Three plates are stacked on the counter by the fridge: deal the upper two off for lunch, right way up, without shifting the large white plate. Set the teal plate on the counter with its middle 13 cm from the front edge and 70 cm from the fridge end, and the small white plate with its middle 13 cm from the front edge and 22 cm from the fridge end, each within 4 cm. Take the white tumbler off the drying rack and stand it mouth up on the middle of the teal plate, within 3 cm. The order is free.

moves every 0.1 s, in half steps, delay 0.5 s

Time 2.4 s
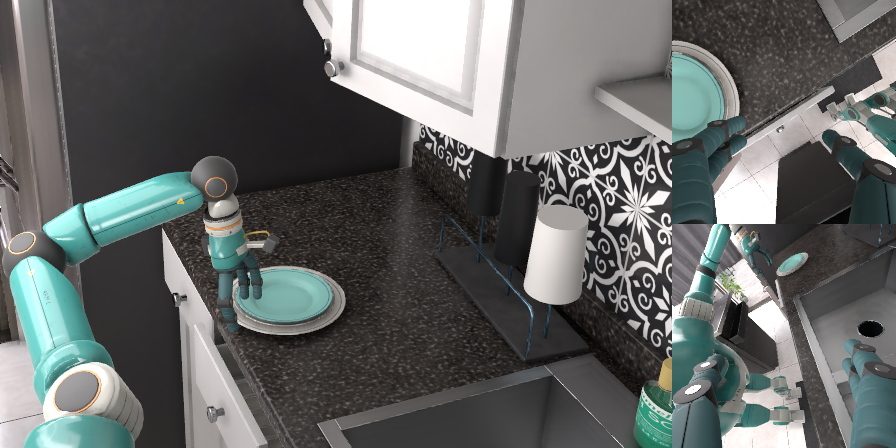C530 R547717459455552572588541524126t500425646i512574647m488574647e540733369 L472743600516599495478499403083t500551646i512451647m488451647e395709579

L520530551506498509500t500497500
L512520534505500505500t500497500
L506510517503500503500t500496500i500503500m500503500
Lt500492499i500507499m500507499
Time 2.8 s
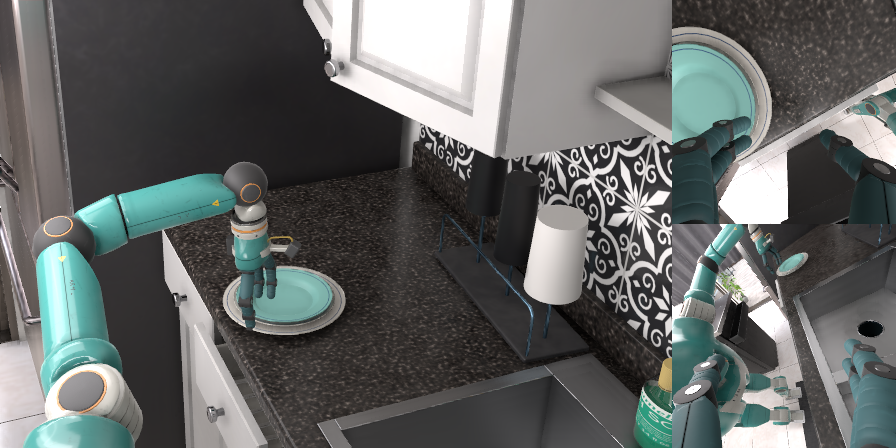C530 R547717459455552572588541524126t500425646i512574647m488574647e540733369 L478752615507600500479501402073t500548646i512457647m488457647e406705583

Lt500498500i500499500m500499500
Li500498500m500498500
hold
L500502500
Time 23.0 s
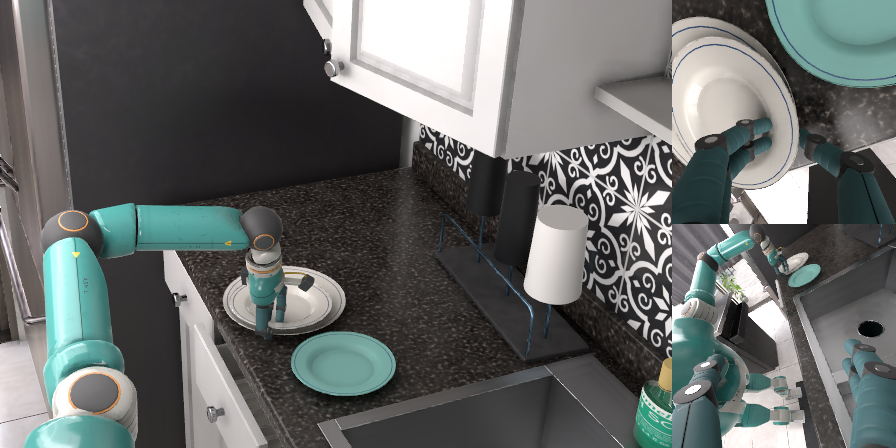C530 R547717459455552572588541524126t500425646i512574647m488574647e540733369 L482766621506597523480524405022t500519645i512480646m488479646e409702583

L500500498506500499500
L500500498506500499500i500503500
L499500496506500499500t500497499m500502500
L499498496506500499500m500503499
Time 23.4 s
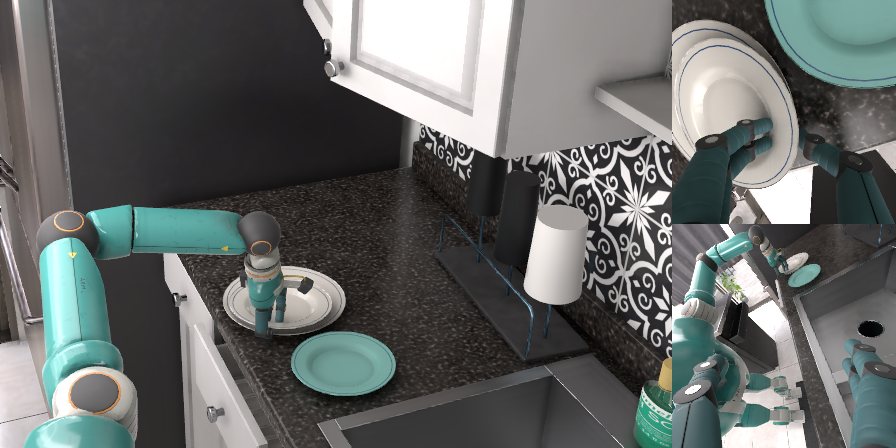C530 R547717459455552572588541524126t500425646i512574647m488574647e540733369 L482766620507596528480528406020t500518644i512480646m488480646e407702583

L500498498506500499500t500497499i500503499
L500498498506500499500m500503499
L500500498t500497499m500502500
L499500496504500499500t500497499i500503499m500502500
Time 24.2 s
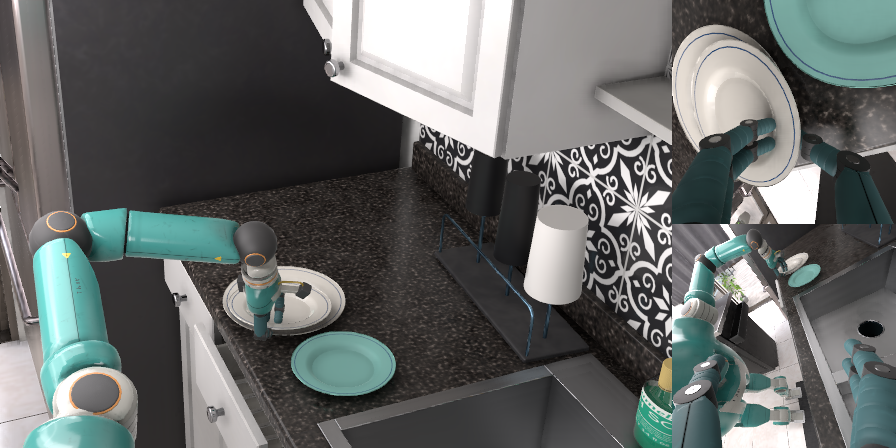C530 R547717459455552572588541524126t500425646i512574647m488574647e540733369 L482765619508593536480537409014t500514644i512484646m488483645e405702582

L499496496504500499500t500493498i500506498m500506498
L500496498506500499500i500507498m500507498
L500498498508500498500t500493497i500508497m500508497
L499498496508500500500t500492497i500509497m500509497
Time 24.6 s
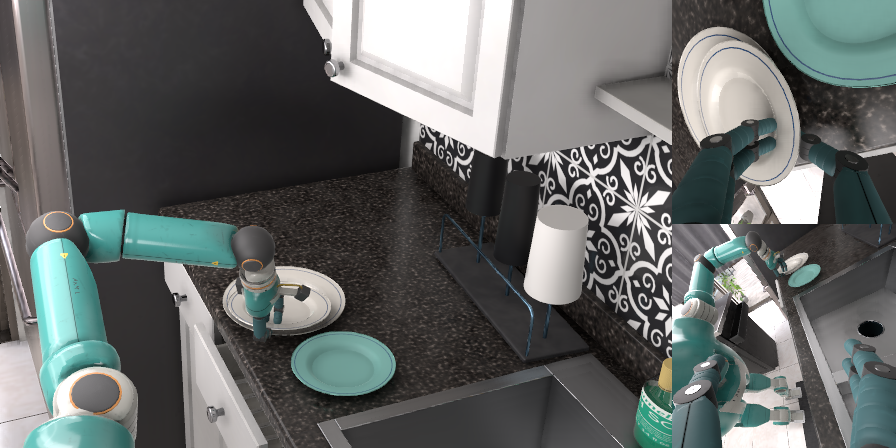C530 R547717459455552572588541524126t500425646i512574647m488574647e540733369 L482765619509591540481541411010t500512643i512485646m488485646e404702581

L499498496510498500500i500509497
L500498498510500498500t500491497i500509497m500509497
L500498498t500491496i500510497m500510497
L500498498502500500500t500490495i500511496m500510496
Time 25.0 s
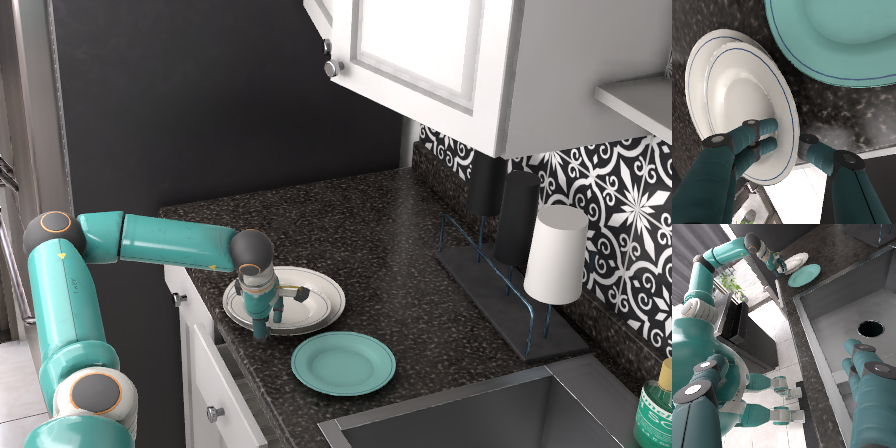C530 R547717459455552572588541524126t500425646i512574647m488574647e540733369 L482764618510589544481545413006t500510643i512486646m488486645e403702581

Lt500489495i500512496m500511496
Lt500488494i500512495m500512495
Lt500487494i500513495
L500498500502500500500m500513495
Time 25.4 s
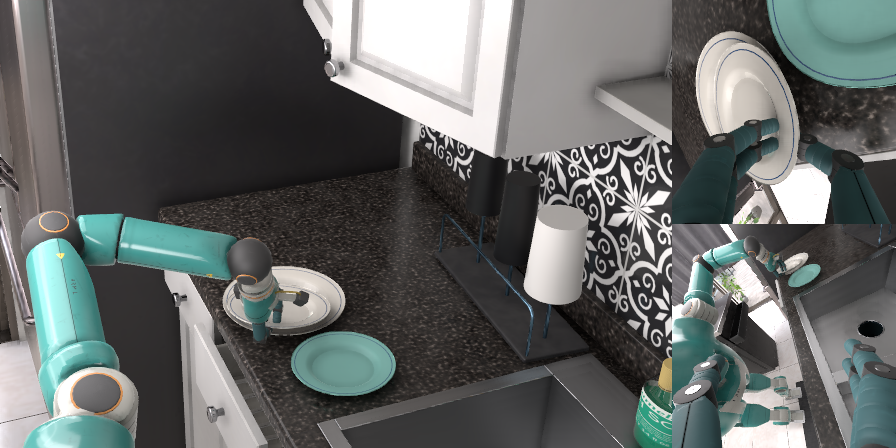C530 R547717459455552572588541524126t500425646i512574647m488574647e540733369 L481764618511586550482551416003t500508643i512488645m488488645e402702581

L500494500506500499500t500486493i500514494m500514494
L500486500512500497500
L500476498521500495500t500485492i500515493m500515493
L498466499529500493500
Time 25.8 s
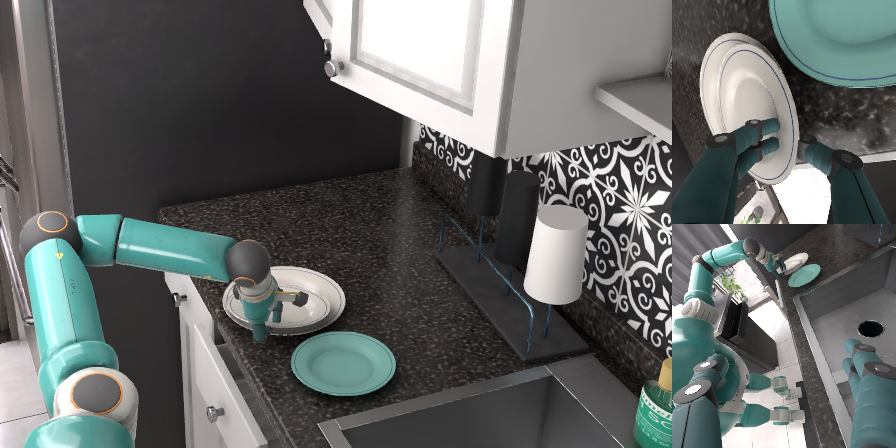C530 R547717459455552572588541524126t500425646i512574647m488574647e540733369 L481763618511585551482552417002t500508643i512489646m488489645e402701580

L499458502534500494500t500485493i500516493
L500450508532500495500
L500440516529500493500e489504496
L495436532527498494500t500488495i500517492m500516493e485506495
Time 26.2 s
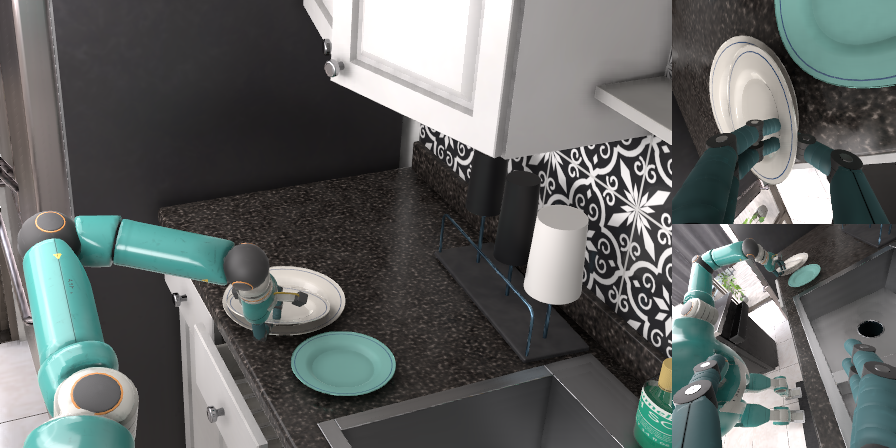C530 R547717459455552572588541524126t500425646i512574647m488574647e540733369 L482761618513581557483559421001t500507642i512489645m488490645e401701580

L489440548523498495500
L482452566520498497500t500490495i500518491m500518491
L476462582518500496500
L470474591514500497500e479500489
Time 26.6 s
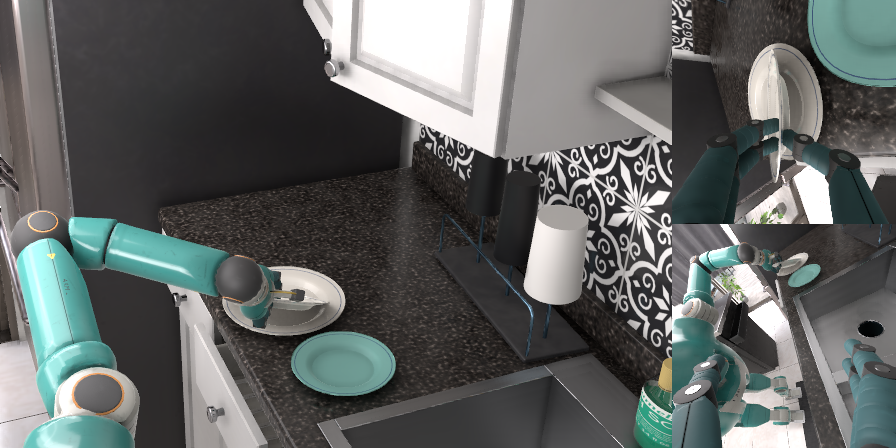C530 R547717459455552572588541524126t500425646i512574647m488574647e540733369 L481751619516565574486576437000t500504641i512489646m488489646e399700579

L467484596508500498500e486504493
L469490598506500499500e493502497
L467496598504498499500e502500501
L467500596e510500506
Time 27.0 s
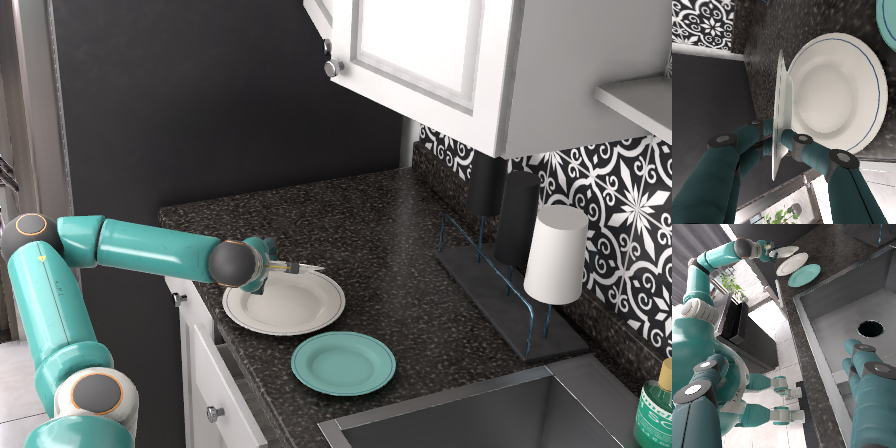C530 R547717459455552572588541524126t500425646i512574647m488574647e540733369 L479740631517552584489586449000t500504641i512489646m488489646e395701577

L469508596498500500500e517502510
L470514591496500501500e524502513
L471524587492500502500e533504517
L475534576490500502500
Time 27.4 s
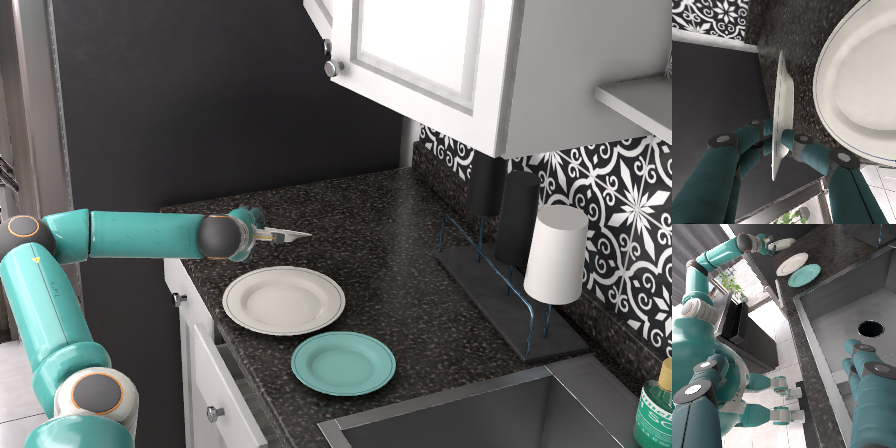C530 R547717459455552572588541524126t500425646i512574647m488574647e540733369 L472736652518547586491588454000t500504641i512489646m488489646e392701576

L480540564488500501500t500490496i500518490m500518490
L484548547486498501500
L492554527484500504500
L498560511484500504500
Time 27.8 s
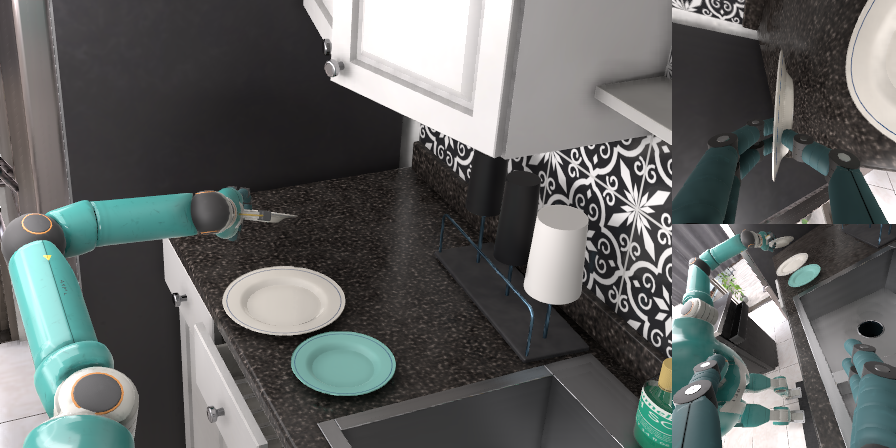C530 R547717459455552572588541524126t500425646i512574647m488574647e540733369 L465739673516550585490587451000t500504641i512489646m488489646e396701578

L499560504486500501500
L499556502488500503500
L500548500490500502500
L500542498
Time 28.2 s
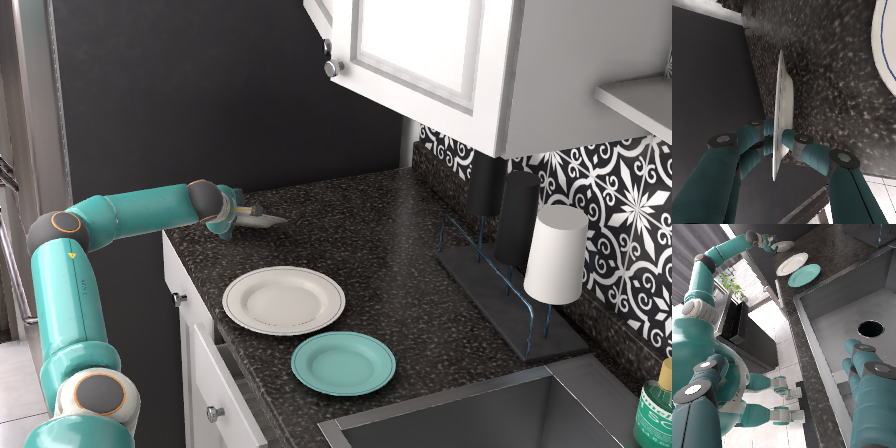C530 R547717460455552572588541524126t500425646i512574647m488574647e540733369 L461749685515558580489581443000t500505642i512490646m488490646e404702581

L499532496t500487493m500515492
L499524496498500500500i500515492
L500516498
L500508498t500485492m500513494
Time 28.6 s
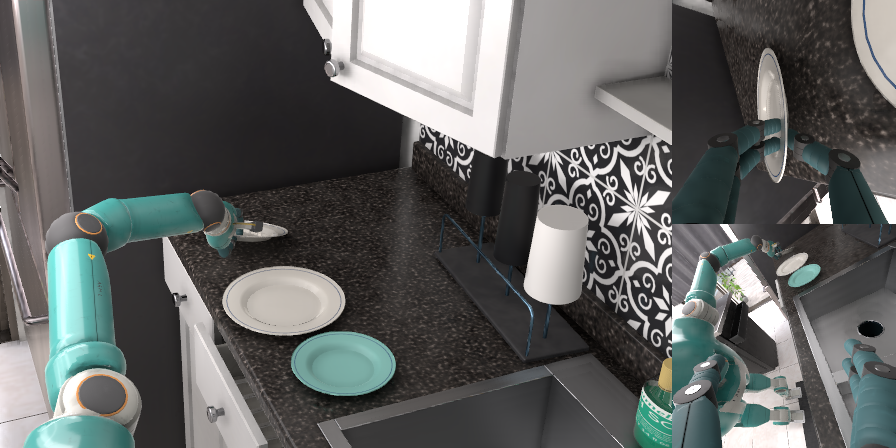C530 R547717459455552572588541524126t500425646i512574647m488574647e540733369 L461761686514566573487575435000t500506643i512491645m488491645e410703584

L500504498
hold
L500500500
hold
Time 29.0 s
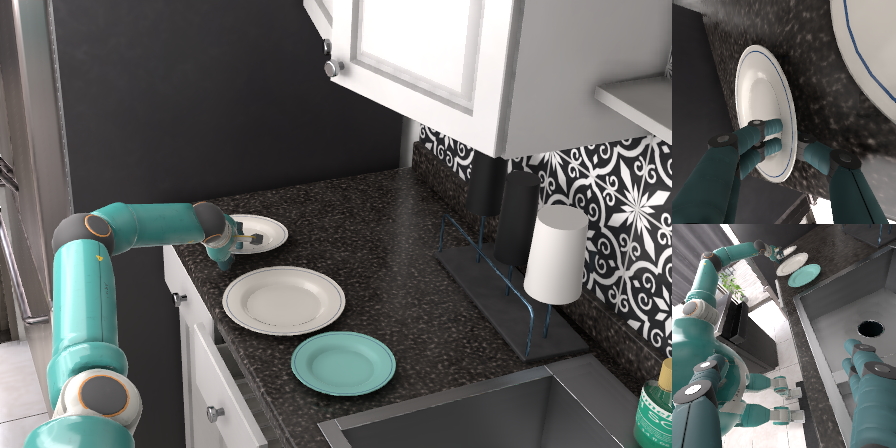C530 R547717459455552572588541524126t500425646i512574647m488574647e540733369 L460768686513568572487573433000t500508644i512492645m488492644e413704585

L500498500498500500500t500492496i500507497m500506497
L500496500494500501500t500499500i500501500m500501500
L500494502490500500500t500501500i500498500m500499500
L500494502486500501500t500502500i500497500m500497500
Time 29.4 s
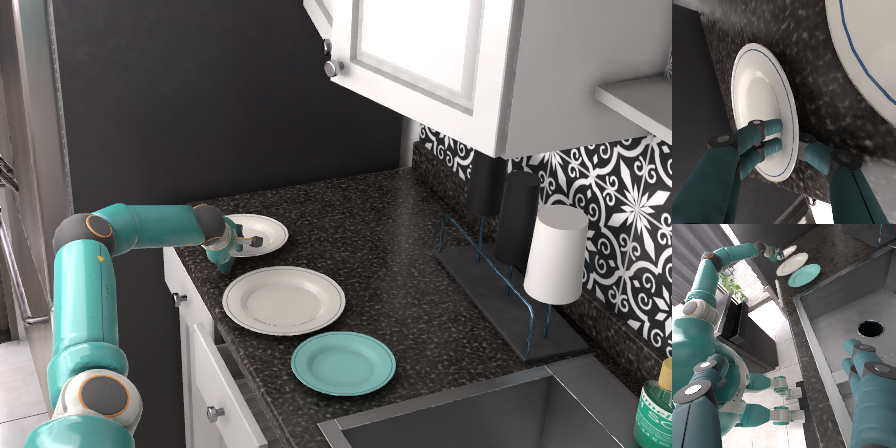C530 R547717459455552572588541524126t500425646i512574647m488574647e540733369 L460769685513568572487573433000t500508644i512492645m488492644e413704585

L500492502484500504500t500500499i500499500m500499500
L500494502482500504500t500500499i500498500m500498500
L500494500480500503500t500509500i500492501m500492501
L500494498478500503500t500513500i500490501m500489501
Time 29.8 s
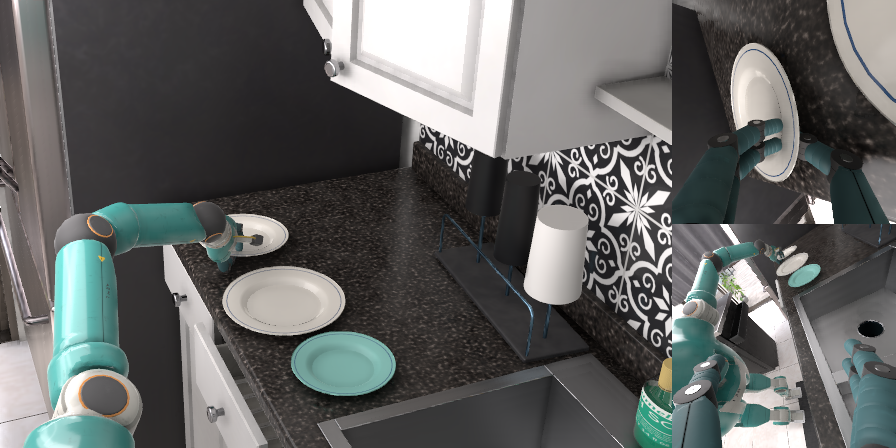C530 R547717459455552572588541524126t500425646i512574647m488574647e540733369 L460768686513570570487572431002t500510645i512491645m488491644e413705585

L499496496479500505500t500512500m500491501
L501496496479500505500t500514500i500490501m500490501
L498496492479500505500t500512500i500491501m500492501
L496494484480500503500t500514499i500488500m500489501
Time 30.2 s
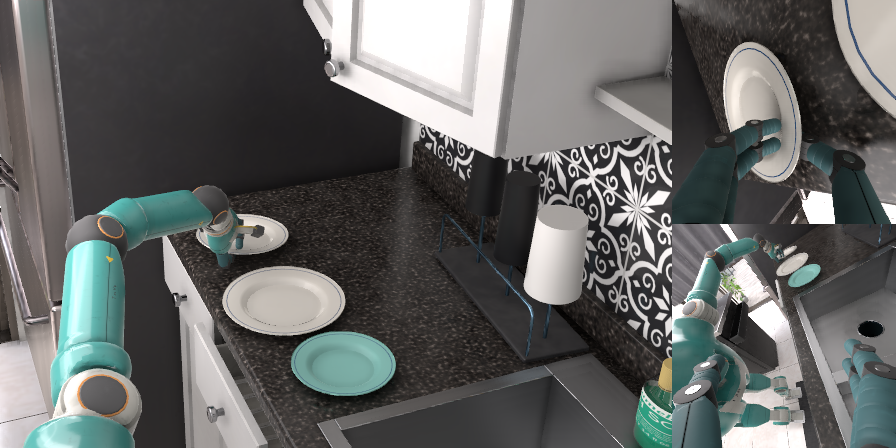C530 R547717459455552572588541524126t500425646i512574647m488574647e540733369 L460767686511578561486562423007t500512644i512488645m488489644e417705586

L498490482484500502500t500506500i500491500m500491501
L499486486490500502500t500506501i500488500m500488501
L499482494t500503501i500491500m500490500
L498480499498498500500t500508501i500488500m500487500
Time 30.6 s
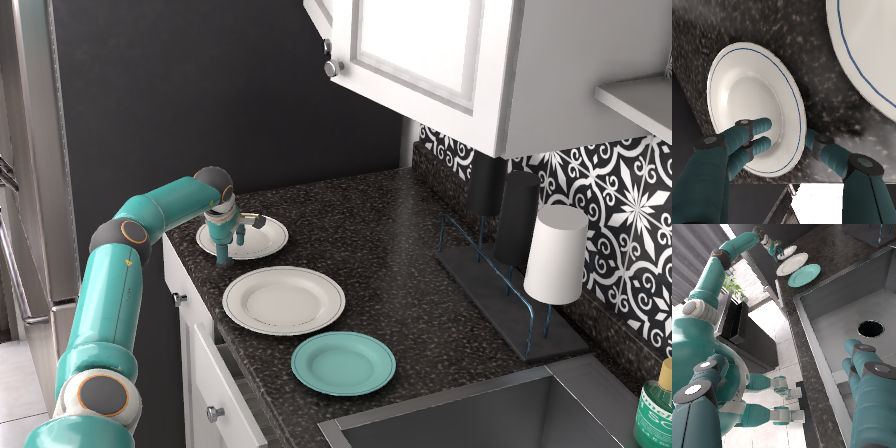C530 R547717459455552572588541524126t500425646i512574647m488574647e540733369 L460766685509587548484549414036t500530645i512477646m488477646e426708587

L498478500t500505500i500493500m500493500
L500478500t500511500i500487500m500488500
L500478500t500506500i500494500m500494500
L502478500t500512500i500488500m500488500
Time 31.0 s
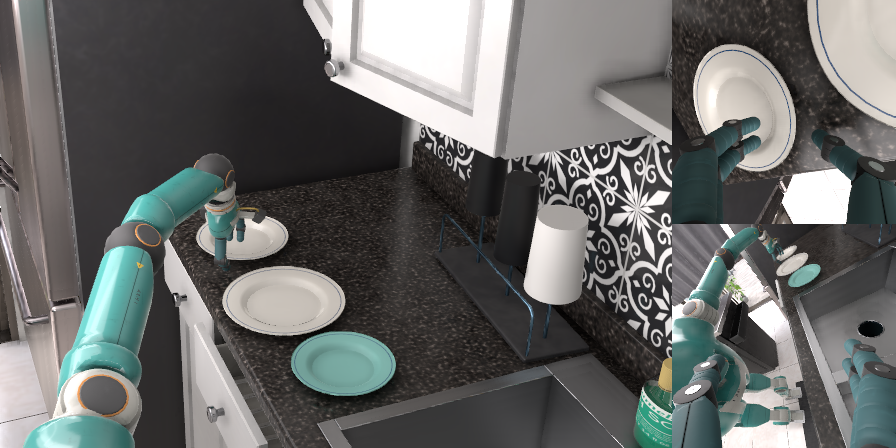C530 R547717459455552572588541524126t500425646i512574647m488574647e540733369 L460764681508592539483540410058t500540645i512464647m488465647e431709588

L500478502t500506500i500494500m500494500
L500478500t500512500i500488500m500488500
L500480500t500504499i500495499m500495499
L500484500t500511499i500489499m500489499
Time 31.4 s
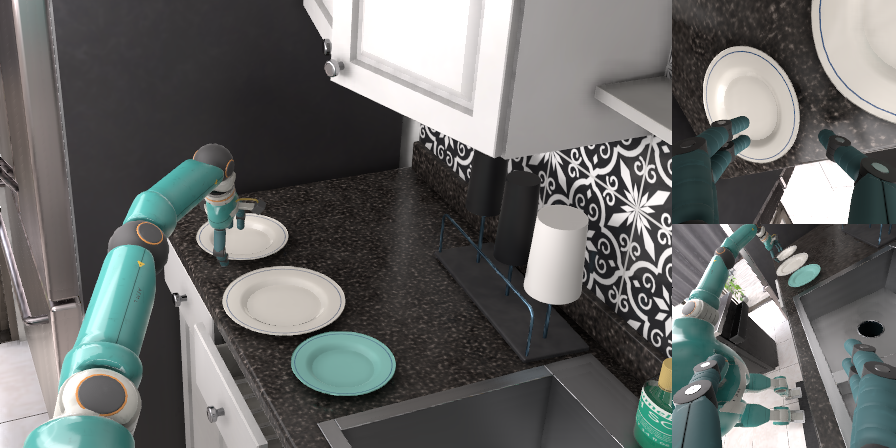C530 R547717459455552572588541524126t500425646i512574647m488574647e540733369 L459759681507592538484539409080t500549646i512452647m488452647e433709588

L500490502t500510500i500491500m500490500
Lt500508500i500492500m500492500
L500500500
hold
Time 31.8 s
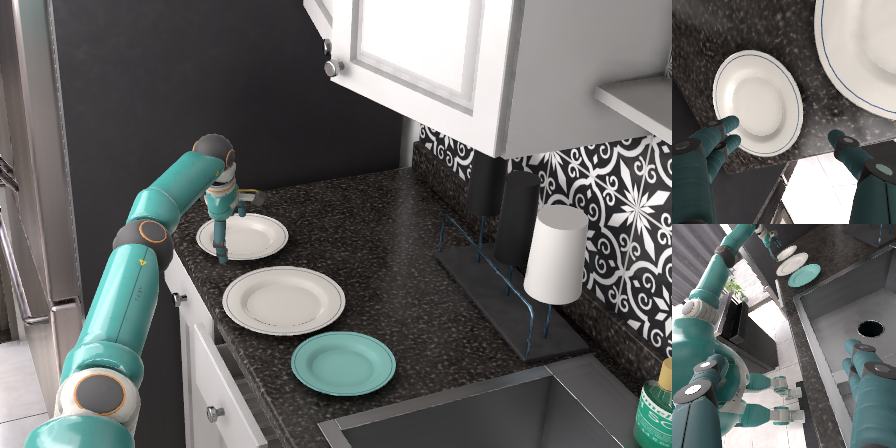C530 R547717459455552572588541524126t500425646i512574647m488574647e540733369 L460754681508592538483539409102t500560646i512441647m488441647e435708587

hold
hold
L502500500
L506500499500500498500
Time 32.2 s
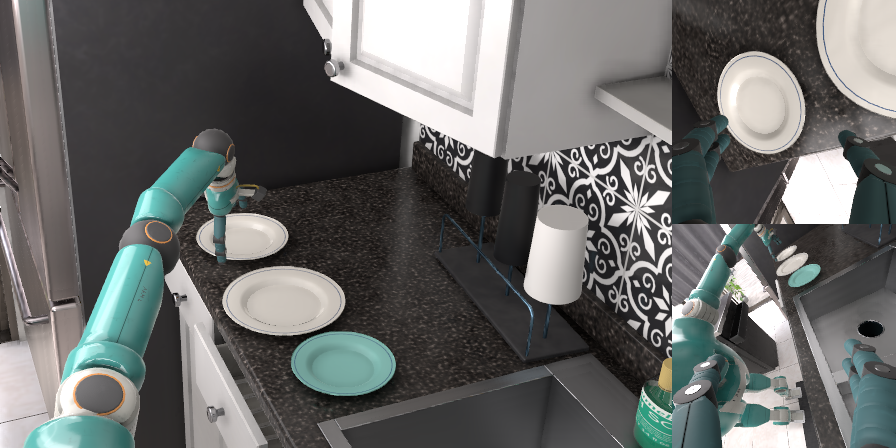C530 R547717459455552572588541524126t500425646i512574647m488574647e540733369 L460753682507592538483539409122t500570646i512431647m488431647e437708587

L513502495499498494500
L523504493497496488500
L533504490494494483500
L542506486491492479500
L553508479488490476500
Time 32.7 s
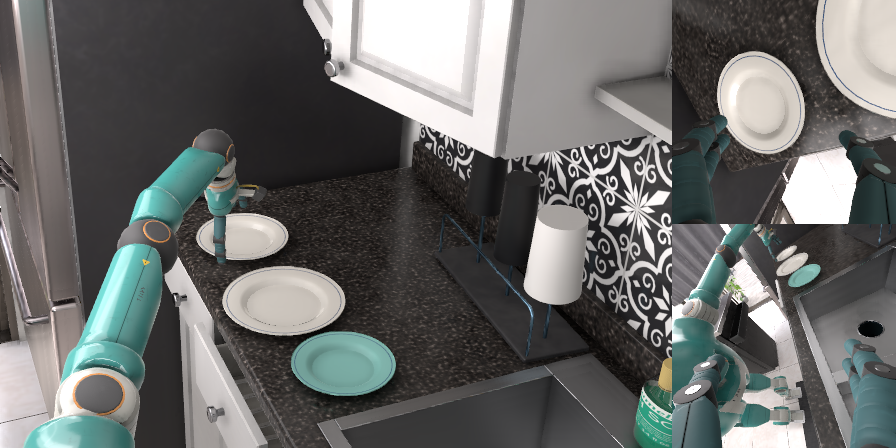C530 R547717459455552572588541524126t500425646i512574647m488574647e540733369 L460752681507592538483539409122t500570645i512431647m488431647e436708587

L560506474487488472500
L567504470483486469500
L576502464477484464500
L583500458472482461500e501494496
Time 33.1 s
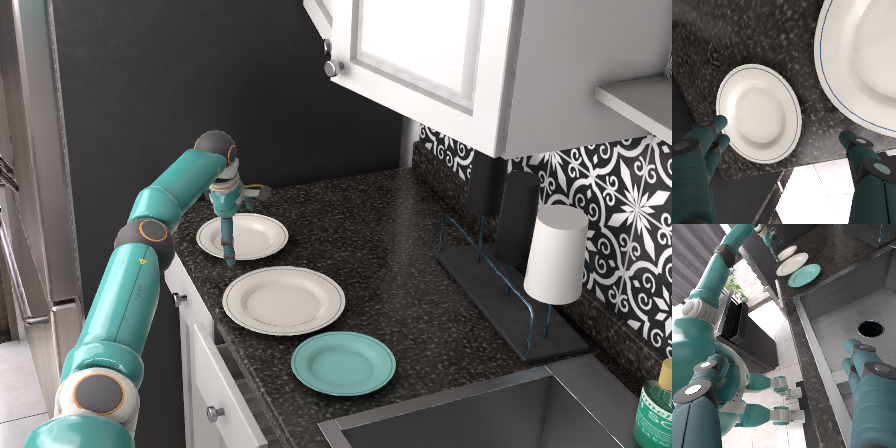C530 R547717459455552572588541524126t500425646i512574647m488574647e540733369 L465753680514592536489538408122t500570645i512431647m488431647e436708587

L585494451468478460500
L588488447463476457500
L591486440457476457500
L591480434451476458500
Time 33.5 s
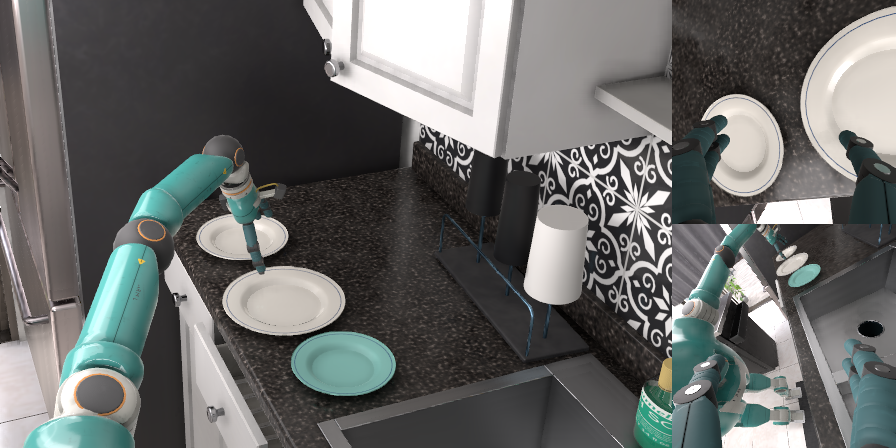C530 R547717459455552572588541524126t500425646i512574647m488574647e540733369 L477754674529591529504529404122t500570645i512431647m488431647e436708587

L592472427443476458500
L587462424435474460500
L583456423427476461500e501496498
L579450424422476465500e501494498
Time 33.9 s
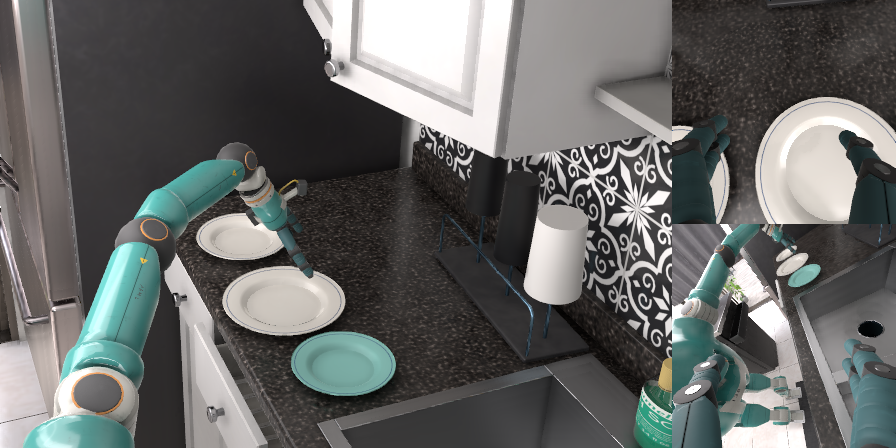C530 R547717459455552572588541524126t500425646i512574647m488574647e540733369 L497753664552584515525502403122t500570645i512431647m488431647e435707587

L576442423414478467500e500498498
L566436423407480470500e494500499
L557434427402482476500e494496499
L551430435397486479500
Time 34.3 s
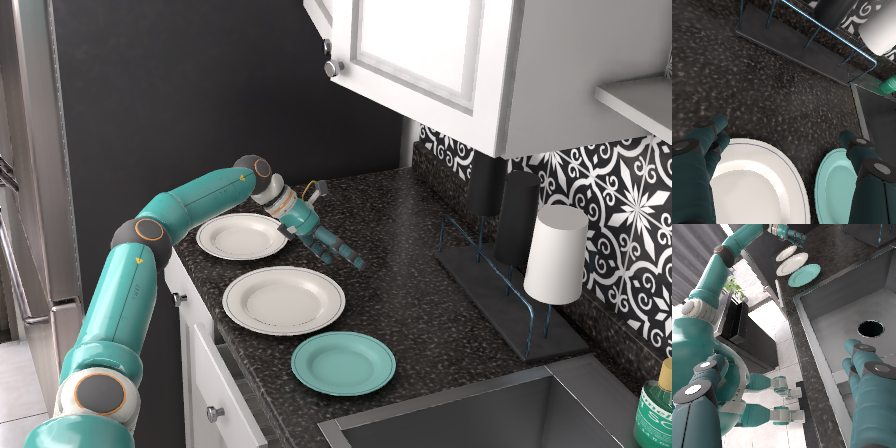C530 R547717459455552572588541524126t500425646i512574647m488574647e540733369 L517747648574567495536454419122t500570645i512431647m488431647e434707587

L544430442393490482500
L538432450388494487500
L529434458387500489500
L523438466383504490500e500494498
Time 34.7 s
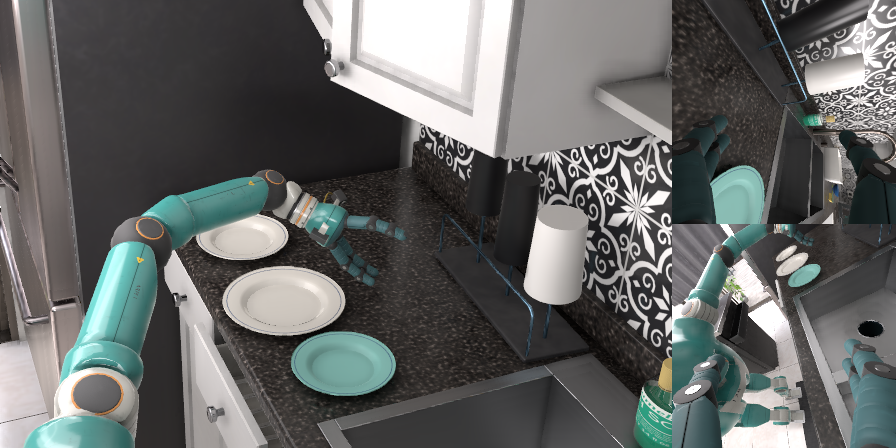C530 R547717459455552572588541524126t500425646i512574647m488574647e540733369 L533734631590538476530410470122t500570645i512431647m488431647e434706587

L519444475384506494500
L517448484384510496500
L512460491382514497500
L512472497382518497500
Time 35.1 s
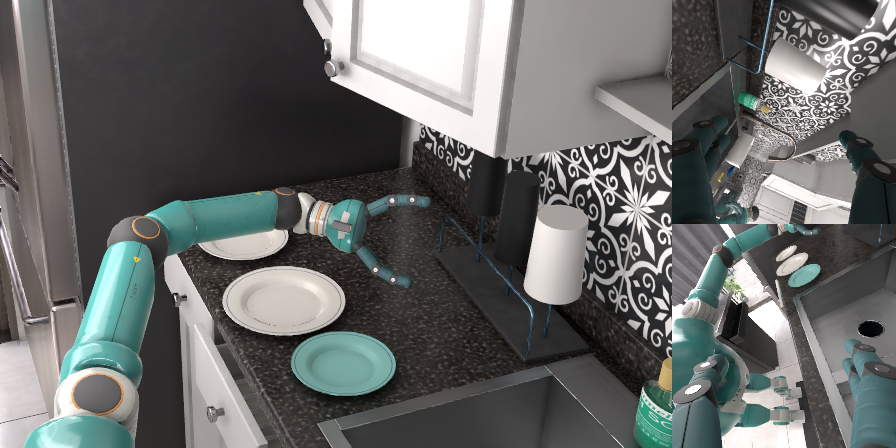C530 R547717459455552572588541524126t500425646i512574647m488574647e540733369 L543719618595503468518413546122t500570645i512431647m488431647e433706587

L510482500383520499500
L509490502387522498500e500492498
L507500504388522497500
L509508504392522496500
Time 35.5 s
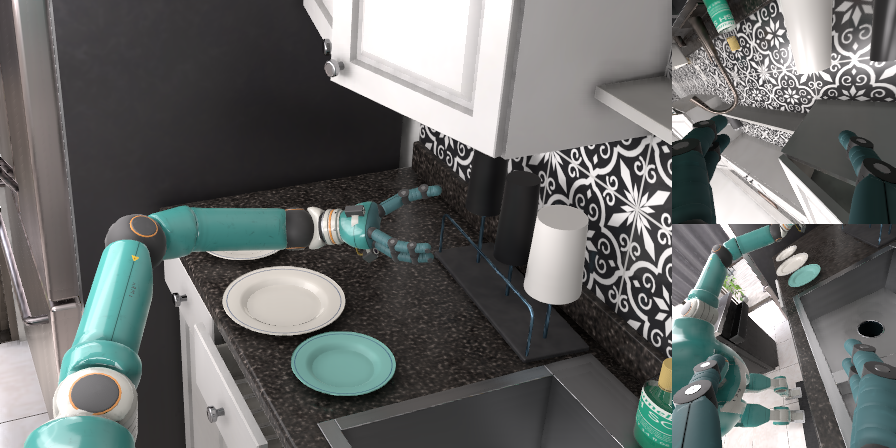C530 R547717459455552572588541524126t500425646i512574647m488574647e540733369 L548706612593473475519479596122t500570645i512431647m488431647e432706587

L509522504395522498500
L509526502399520497500
L508530498403518496500
L507536494407518497500
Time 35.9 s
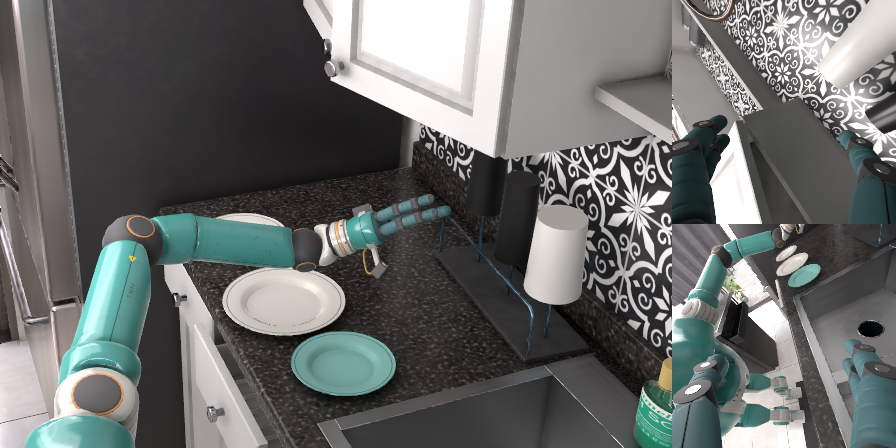C530 R547717459455552572588541524126t500425646i512574647m488574647e540733369 L550701613591458494532558575122t500570645i512431647m488431647e431705587

L504540491411516496500
L504542489417514497500e500494498
L503542487423512495500
L505538485429510496500
